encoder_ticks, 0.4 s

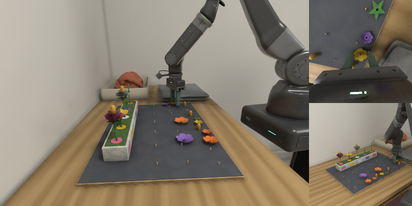R joints 27 45 94 0 41 -41, 446 -271 30, -1 0 -100, 25 -97 0, 41. Torso joints 441. Camera 673 522 309, -14 -94 -33, -99 16 -3
2356,2562,3119,2047,2514,1577,41,441

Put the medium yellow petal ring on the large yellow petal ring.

2309,2508,3110,2050,2574,1649,41,441
